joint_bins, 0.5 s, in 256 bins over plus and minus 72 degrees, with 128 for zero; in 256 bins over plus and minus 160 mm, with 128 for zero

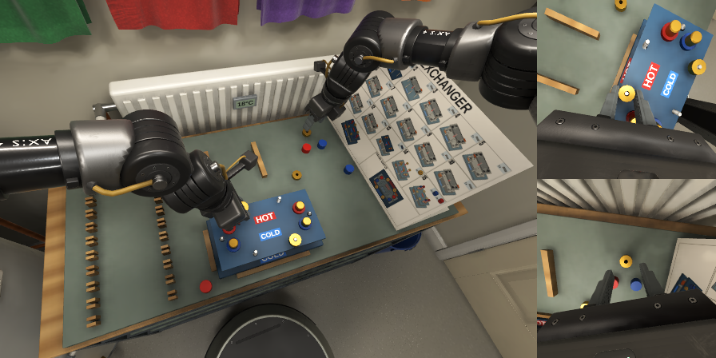R joints 85 22 -116 58 -55 7 111, 674 -276 86, 17 6 -98, 34 -94 0, 46. L joints 84 16 -110 103 -46 -12 91, 470 4 108, 6 -40 -91, -99 -16 0, 27. Torso joints 818. Base. Camera 268 73 638, 42 -25 -87, -32 -94 12

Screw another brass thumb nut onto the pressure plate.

128 128 128 128 128 128 128 106 128 128 128 128 128 128 128 97 128 128 128 128
